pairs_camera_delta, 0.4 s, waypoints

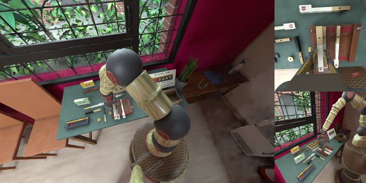R -211 154 897, 0 57 82, 97 -21 14, 21. Base. Camera 905, 0 -54 -84

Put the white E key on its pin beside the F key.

position x=+0 y=+5 z=+8 rotation rx=+1.4 ry=-0.6 rz=-0.2 grip=-10 | base forward=+0 left=-1 turn_left=+0.0
